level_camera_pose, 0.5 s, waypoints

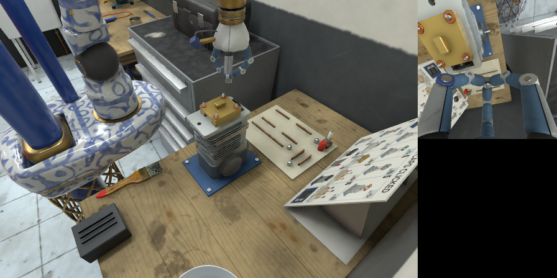R 44 347 551, 0 100 1, 19 -1 98, 10, tips 0 -13 132, 11 6 132, -11 6 132. Base. Camera 622, -3 73 68, 100 4 0
R511587388500600501519499598010t500500500i500500500m500500500 B500500500

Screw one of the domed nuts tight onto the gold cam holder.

R494585368500600500435500576000t500505497i492496495m508496495
